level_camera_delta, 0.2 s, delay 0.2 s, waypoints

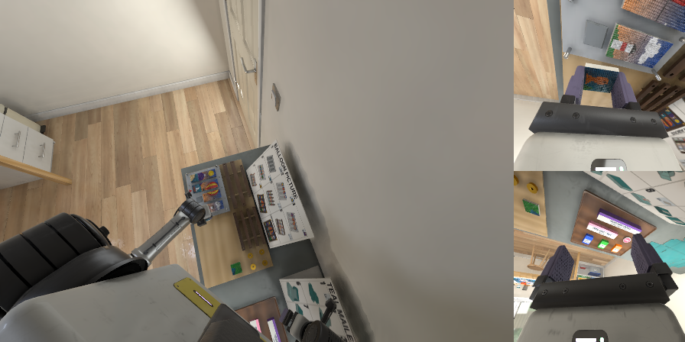R 127 717 -244, -17 98 -13, 79 6 -61, 94. L -249 898 117, 0 100 0, 93 0 37, 44. Base. Camera 1795, 0 93 36, 100 0 0

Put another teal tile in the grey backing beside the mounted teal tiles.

R500500500 L484501532500442500490 B500500500
